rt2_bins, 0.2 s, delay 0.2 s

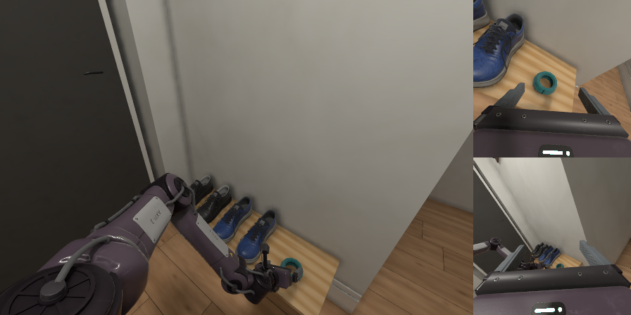R 472 -326 583, 57 82 -7, 76 -55 -34, 110. L 550 187 151, 80 -5 -59, 20 -91 35, 110. Head 39 32. Camera 123 56 875, 66 54 -53, 63 -77 0

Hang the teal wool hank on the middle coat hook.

0 128 128 128 128 128 128 0 133 127 110 149 126 112 0 128 128
